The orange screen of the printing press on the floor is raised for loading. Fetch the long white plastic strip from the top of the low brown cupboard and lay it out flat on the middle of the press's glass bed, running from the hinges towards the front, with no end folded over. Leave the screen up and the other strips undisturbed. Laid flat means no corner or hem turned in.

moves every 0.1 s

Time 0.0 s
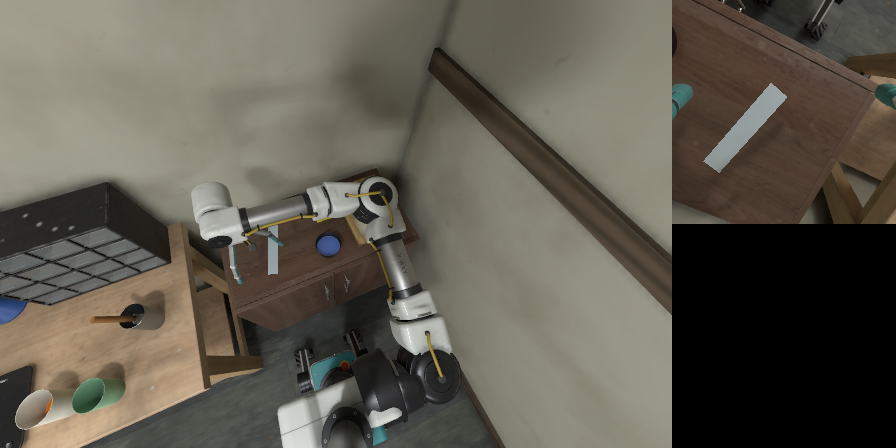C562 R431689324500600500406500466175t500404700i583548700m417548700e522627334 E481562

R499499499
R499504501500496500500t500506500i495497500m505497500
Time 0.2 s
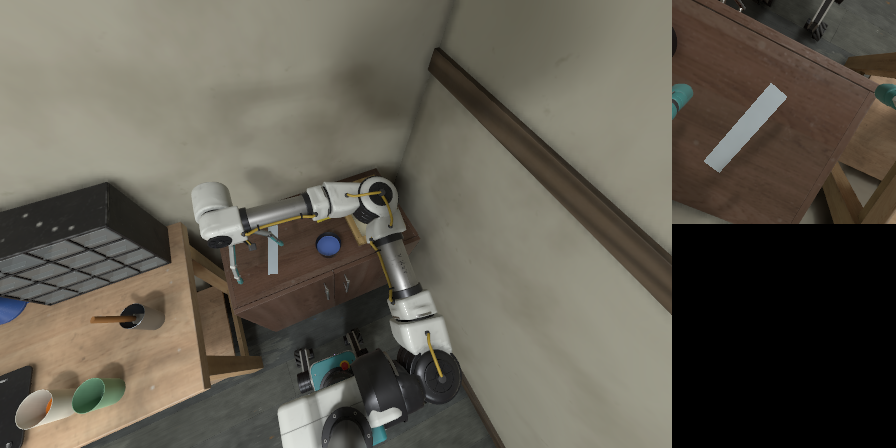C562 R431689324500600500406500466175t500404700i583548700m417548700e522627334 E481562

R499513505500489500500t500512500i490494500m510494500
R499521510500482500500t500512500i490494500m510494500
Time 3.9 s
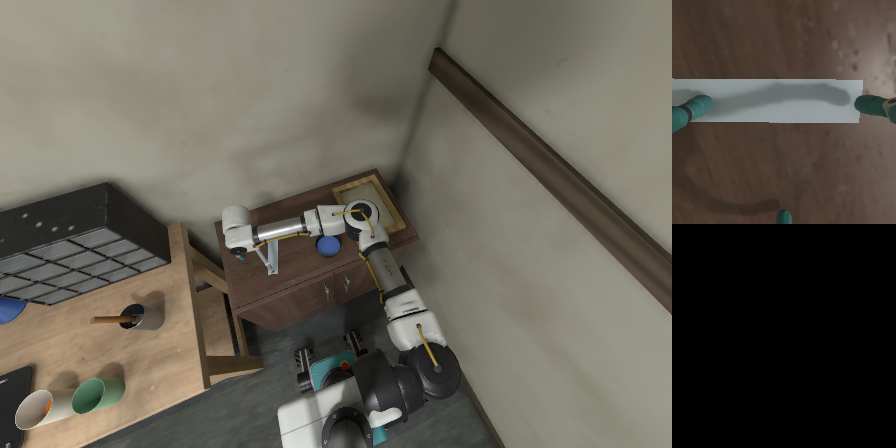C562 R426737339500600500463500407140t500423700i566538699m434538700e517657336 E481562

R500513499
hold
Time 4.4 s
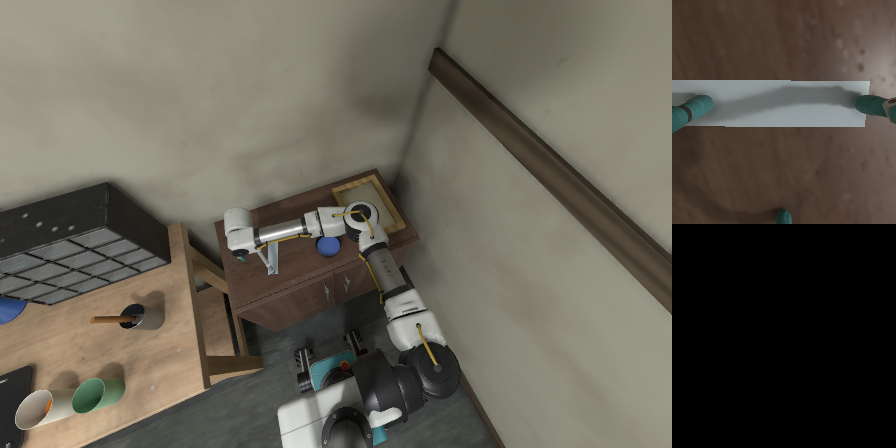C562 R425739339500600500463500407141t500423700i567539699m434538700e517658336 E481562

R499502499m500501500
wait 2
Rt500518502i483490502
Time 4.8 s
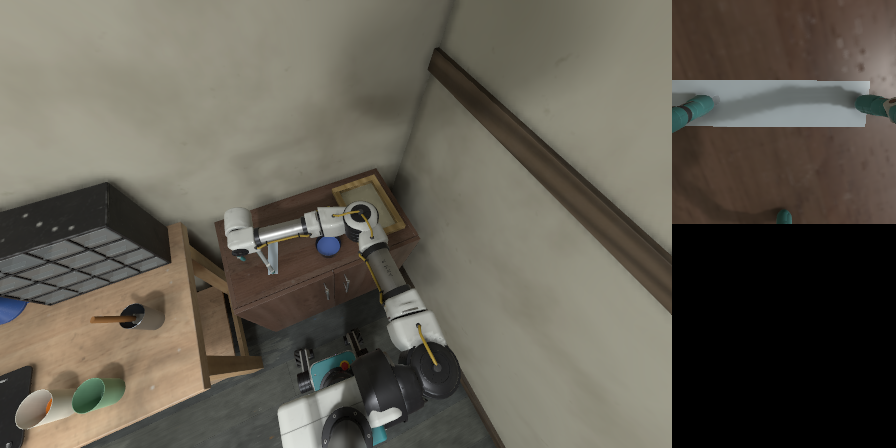C562 R425739339500600500463500407140t500423700i567539699m434538700e517659336 E481562

Rt500522502i481489502
Rt500522502i481489502
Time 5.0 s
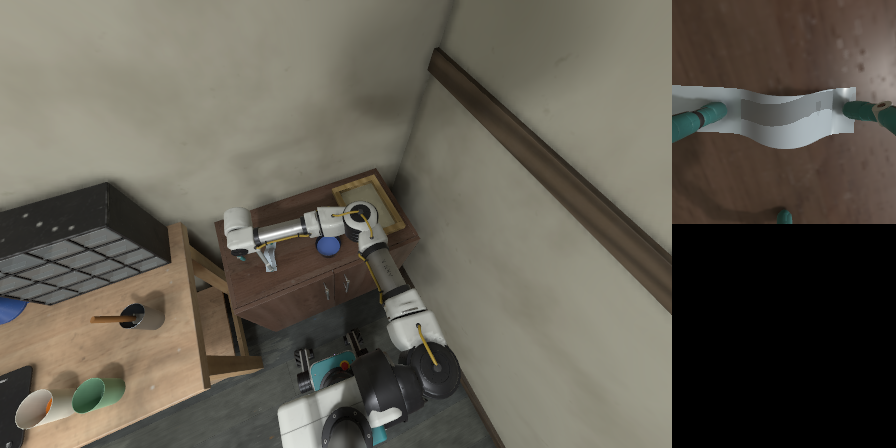C562 R425739340500600500463500407120t500439701i554531701m434539700e517658336 E481562

Rt500521500i482490501
Rt500519500i484491501
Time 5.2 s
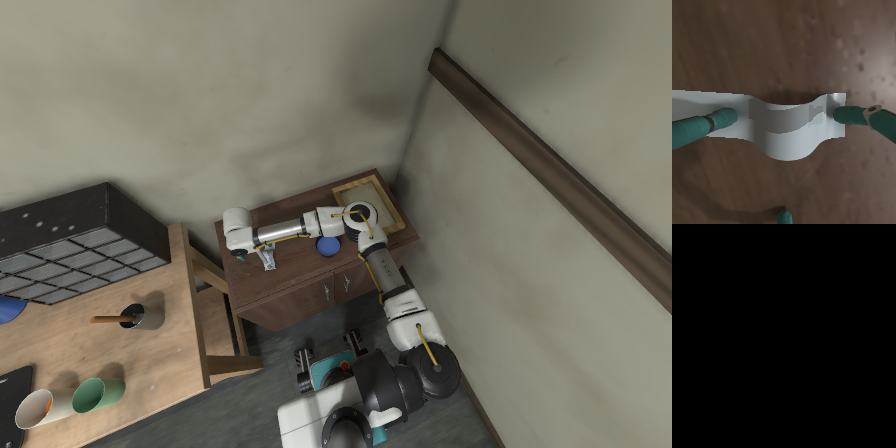C562 R425739340501600500463500407107t500450701i546527701m434539700e516658336 E481562

Rt500517500i485491501
Rt500514501i487492501
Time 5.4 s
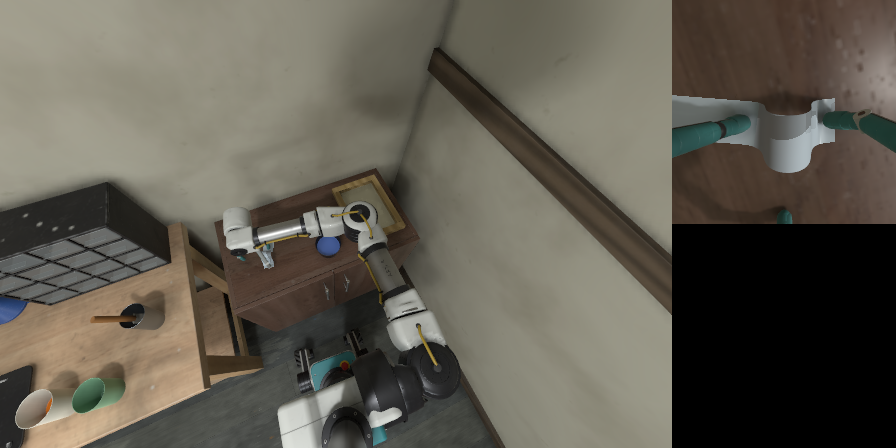C562 R425739340501600500463500407094t500461701i539522701m434539700e516658336 E481562

Rt500513501i487492501
Rt500513500i487493500
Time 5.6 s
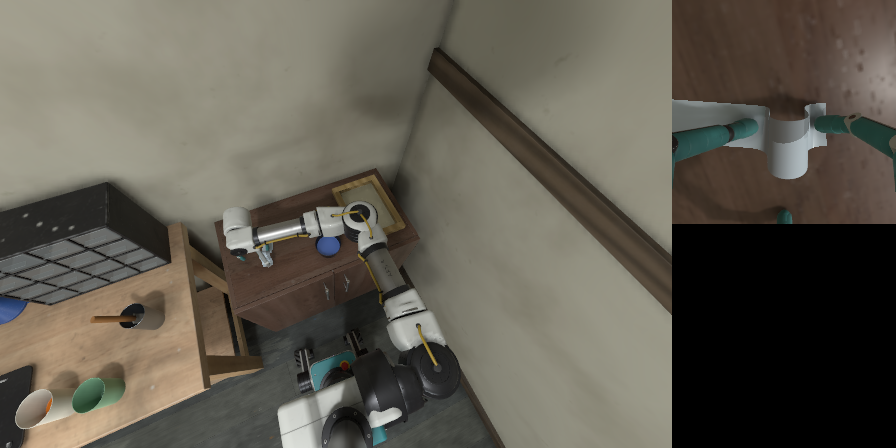C562 R425738340501600500463500407083t500469702i531518702m434539700e516658336 E481562

R500505498t500514499i487493500
Rt500514499i487493500
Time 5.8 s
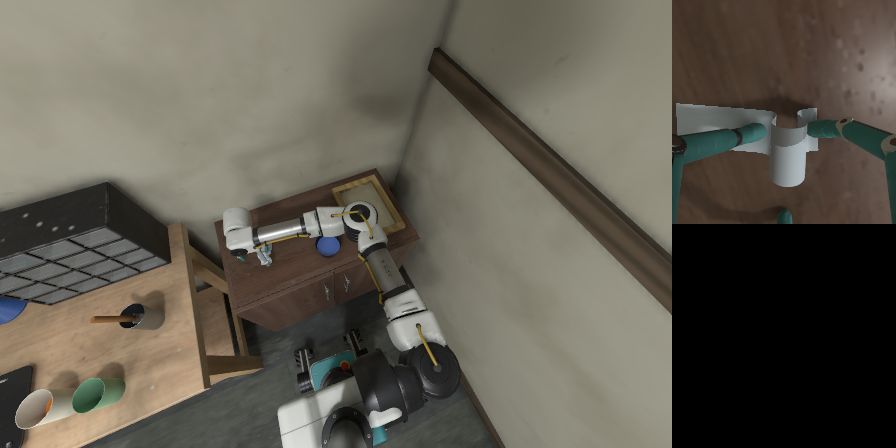C562 R425739340500600500463500407072t500477701i524514701m434539700e516658336 E481562

Rt500513499i488493500
Rt500513499i489494501
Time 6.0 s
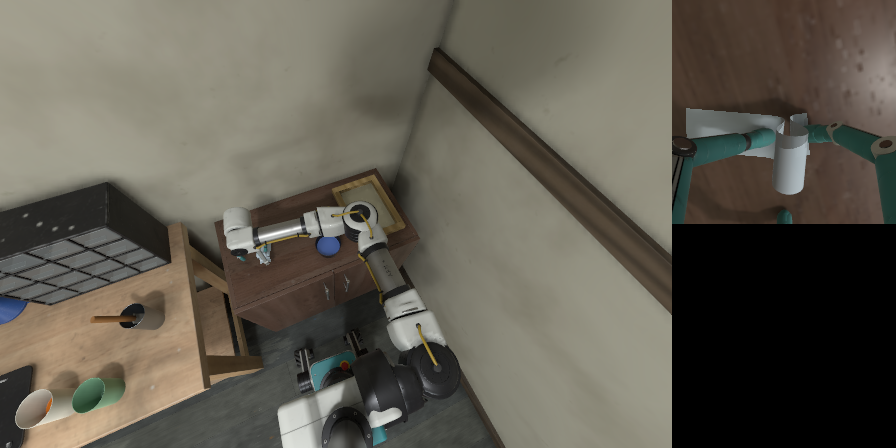C562 R425739340500600500463500407060t500486700i516509700m434539700e516658336 E481562

Rt500510499i489494500
Ri489494499
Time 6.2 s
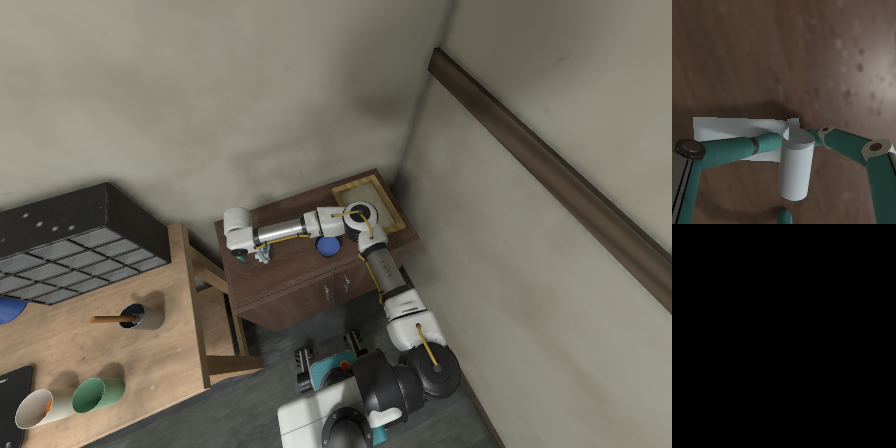C562 R425739340500600500463500407050t500493700i509505700m434539700e516658336 E481562

Ri489494499
Rt500501500i492495499
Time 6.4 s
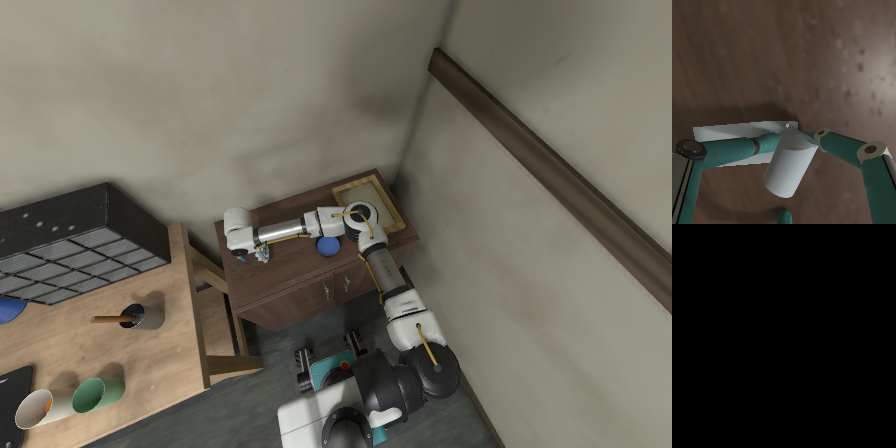C562 R425739340500600500463500407048t500493700i506505700m434539700e516658336 E481562

Ri497497500
Ri499498499
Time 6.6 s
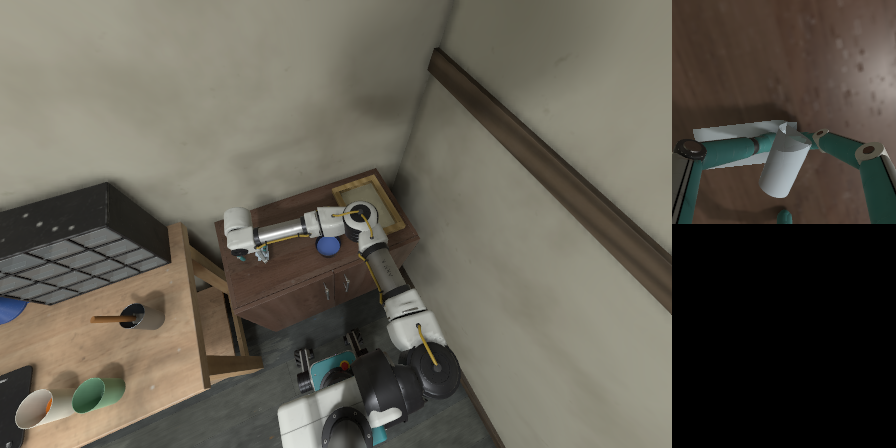C562 R425739340500600500463500407048t500492700i506504700m434539700e517658337 E481562

Ri500499499
hold
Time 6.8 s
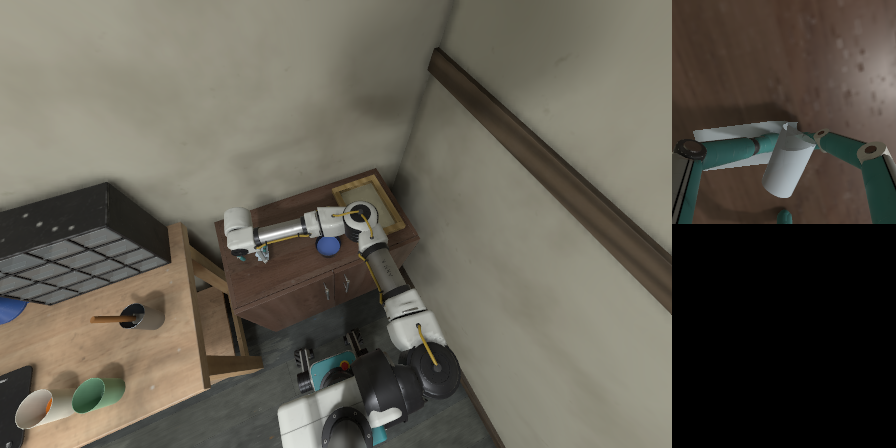C562 R425739340500600500463500407048t500493700i506505699m434539700e517658336 E481562

hold
R500499498
R500492498
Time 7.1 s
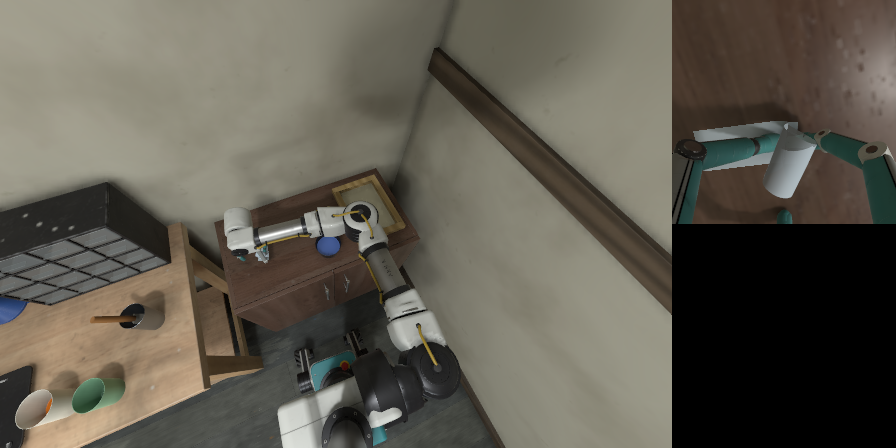C562 R425739339500600500463500407048t500493700i506505700m434539700e517658336 E481562

R500481498
R500469498
